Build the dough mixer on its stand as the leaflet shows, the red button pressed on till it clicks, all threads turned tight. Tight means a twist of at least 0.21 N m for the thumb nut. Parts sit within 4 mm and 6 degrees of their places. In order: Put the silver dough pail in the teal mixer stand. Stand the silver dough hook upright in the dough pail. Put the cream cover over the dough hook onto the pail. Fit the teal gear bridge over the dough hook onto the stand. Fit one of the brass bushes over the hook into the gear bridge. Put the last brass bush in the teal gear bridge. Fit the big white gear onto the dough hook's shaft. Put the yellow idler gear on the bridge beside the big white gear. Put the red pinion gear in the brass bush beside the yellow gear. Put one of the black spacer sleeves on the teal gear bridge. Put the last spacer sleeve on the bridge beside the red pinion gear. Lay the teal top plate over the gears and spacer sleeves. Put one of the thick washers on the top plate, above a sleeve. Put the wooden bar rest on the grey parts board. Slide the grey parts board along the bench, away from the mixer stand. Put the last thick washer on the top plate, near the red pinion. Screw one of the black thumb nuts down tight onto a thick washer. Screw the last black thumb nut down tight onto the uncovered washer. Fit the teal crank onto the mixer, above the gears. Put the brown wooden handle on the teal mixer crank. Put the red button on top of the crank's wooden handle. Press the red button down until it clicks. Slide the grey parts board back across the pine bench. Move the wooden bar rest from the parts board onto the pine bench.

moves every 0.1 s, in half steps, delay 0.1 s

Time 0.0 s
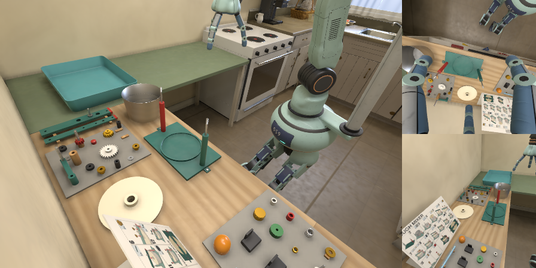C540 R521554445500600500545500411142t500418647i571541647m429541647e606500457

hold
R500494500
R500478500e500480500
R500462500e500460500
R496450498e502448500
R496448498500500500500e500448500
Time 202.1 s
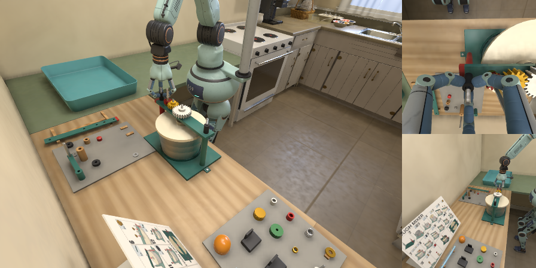C540 R463614445497600500522500402014t500483632i512507631m487507632e491492502

R500494502t500496500i504502500m496502500
R500482500t500489500i511505500m491505499
R500464500t500484504i521512509m478513508
R498444500t500481512i522513515m478513514
R490430500500506500500t500483514m484510513
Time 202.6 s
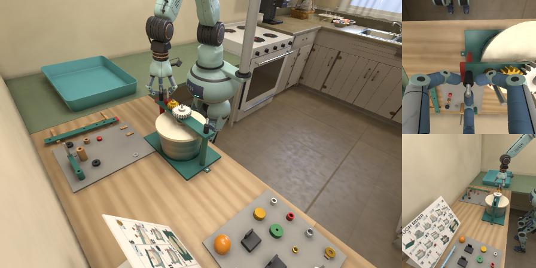C540 R463610445497600500522500402036t500473633i522512633m477512634e492490504

R470426500498532498500t500489510m494504507
R448434500496560498500
R428460502496572496500
R414488502496576494500
R404508500496576494500
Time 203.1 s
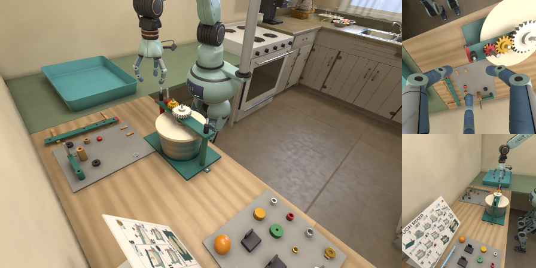C540 R453593445498600498485498401072t500456647i538522646m462522647e492488511

R400518500498574496500
R396526502498574496500
R390532502498576494500
R388538502498576494500
R386542502498576494500
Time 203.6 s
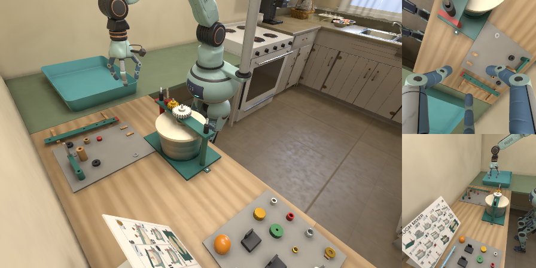C540 R425598445503600495423499436072t500456647i538522646m462522647e477497504

R388544502498576494500
R388548502500576494500
R392550500500576494500
R396552498500574494500
R402556498502574492500
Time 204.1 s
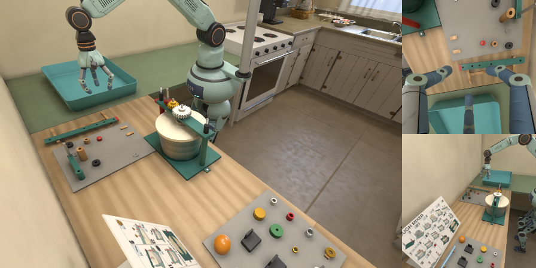C540 R394610446506600493400506504072t500456647i538522646m462522647e456516498

R410560498502574492500
R420570496502576492500
R436576494502570492500
R458584492500552494500
R480586490500530498500
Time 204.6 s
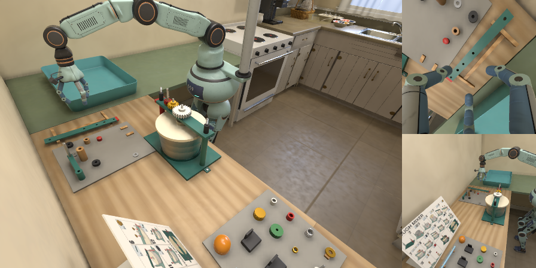C540 R371628445509599490427513567072t500456647i538522646m462522647e438547496

R494566490500512500500
R502544492
R502522496
hold
hold
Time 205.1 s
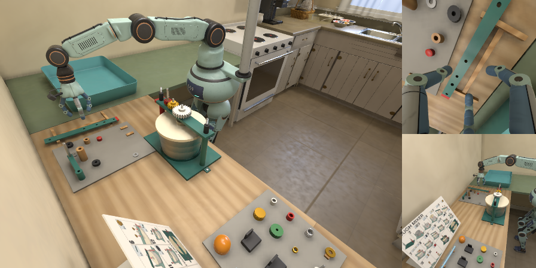C540 R369643444509599489438514577072t500456647i538522646m462522647e436562494

hold
hold
R502516498
R504536498
R504552496
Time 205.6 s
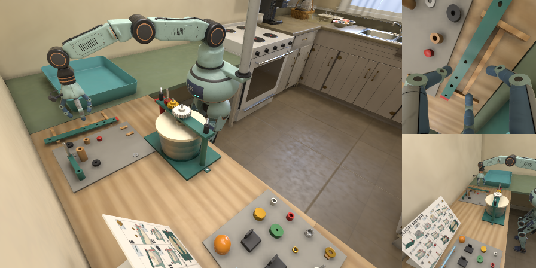C540 R369646443509599489438514577072t500456647i538522646m462522647e436562494

R504558494
R504550494
R504536496
R502524498
R500514498
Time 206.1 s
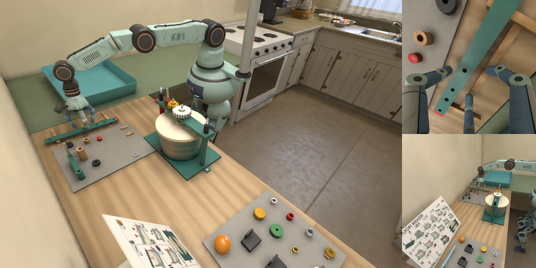C540 R370658442509599489438514577072t500456647i538522646m462522647e436572493

hold
hold
hold
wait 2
Rt500522500i493496500m507496500
Rt500515504
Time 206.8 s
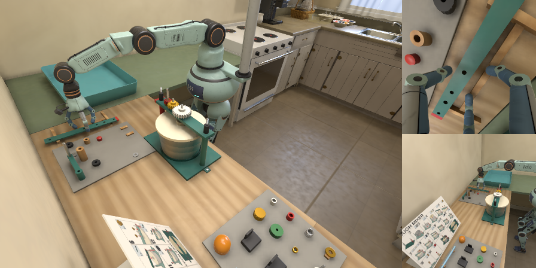C540 R370659442509599489438514577071t500457647i538522646m462522647e436574493

Rt500515503
Rt500513503i497498500
Rt500513502
Rt500515501m501498500
Rt500524495i499498500m502496500
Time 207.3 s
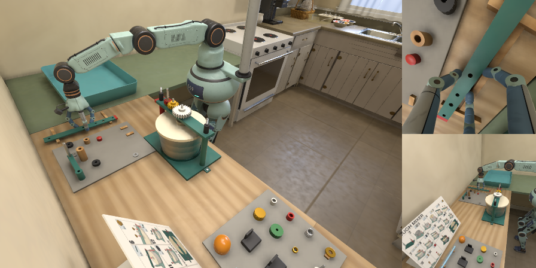C540 R370659442509599489438514577050t500476653i531520647m468520647e436574493

Rt500534485i499496500m503493499
Rt500538480i498492499m504490498
Rt500534481i498486499m504484497
Rt500532481i498478498m505476496
hold
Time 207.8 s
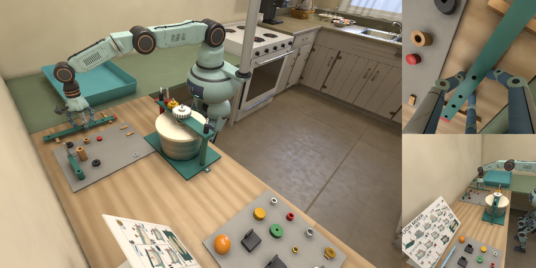C540 R370659442508599489438514577048t500484652i531526647m468525647e436574493

hold
R502496500
R502488500
R502474498
R502460500
R508440498500496500500
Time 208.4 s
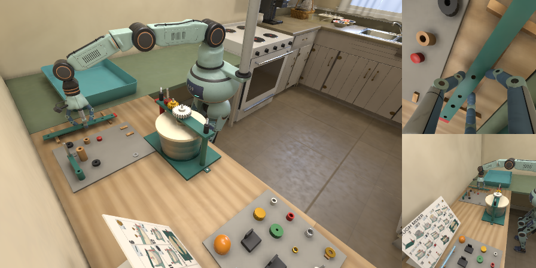C540 R370654442509599489438514577048t500484652i531525648m468525647e436568493

R520428496502488500500
R536422490500478500500
R552422488500470500500
R564426484500466500500
R570434484500466500500
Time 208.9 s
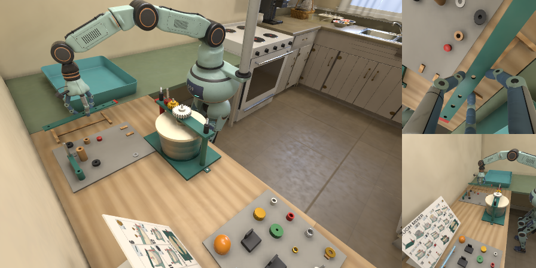C540 R382634439510599491422514562048t500484652i531525648m468525647e442543492

R574436482502466498500
R576438482502466498500
R576444482500468500500
R578444482500468500500
R580446482500470498500
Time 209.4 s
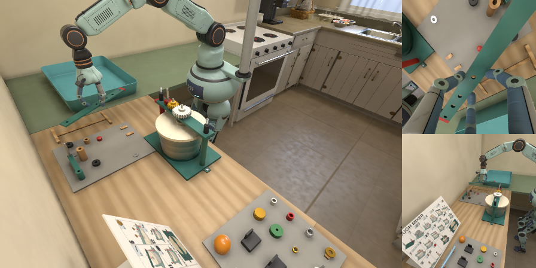C540 R400619435512599494408513537048t500484652i531525648m468525647e453526491

R580448480500470498500
R580448480500470498500
R582448482500472498500
R582450482500472500500
R582450482500470500500
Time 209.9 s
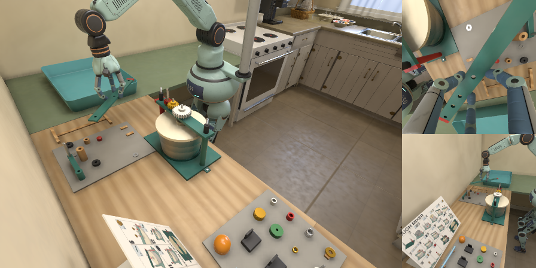C540 R423605430513599498401514510048t500484652i531525648m468525647e466512491

R582450480502470498500
R582454480502470498500
R584454480500470498500
R584454482500470498500
R584456480500468500500
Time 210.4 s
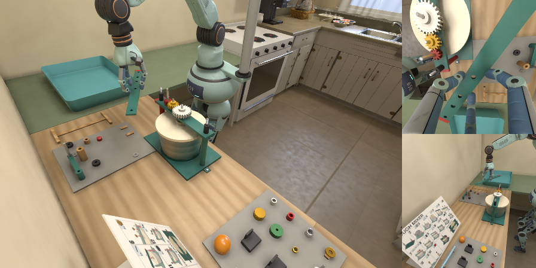C540 R446592425514599502403514481048t500484652i531525648m468525647e480502492

R588458480500464500500
R588464480500464498500
R590468480500460498500
R588486478500454498500
R584506480500452498500
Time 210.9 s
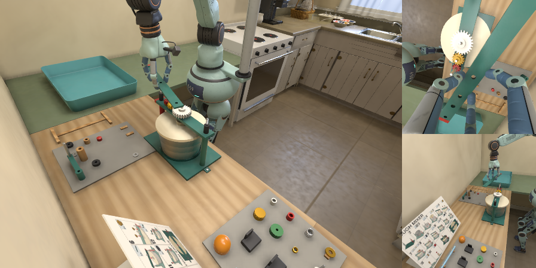C540 R472582419511599508418514444048t500484652i531525648m468525647e493497493

R558536486500466498500
R528556494498484500500
R508552498
R502534500
R500516502
